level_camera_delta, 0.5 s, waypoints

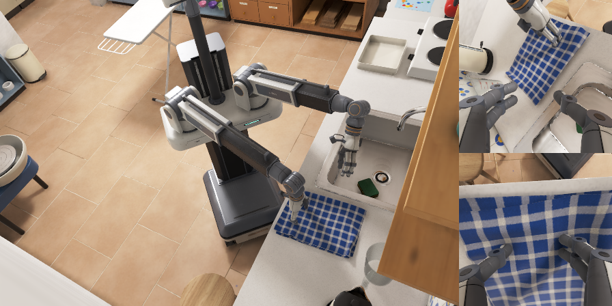R 56 1407 727, 6 100 -2, 48 -2 88, 70, tips 0 -44 145, 12 43 147, -12 43 147. L 239 1226 812, -27 81 -52, -10 51 85, 54, tips 0 36 146, 12 -35 147, -12 -35 147. Camera 2336, -14 78 61, 98 17 0

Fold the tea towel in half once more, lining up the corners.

R512502494501500499501t500500500i500500501m500501500 L501501500500500500499t500501499i500500500m500500500
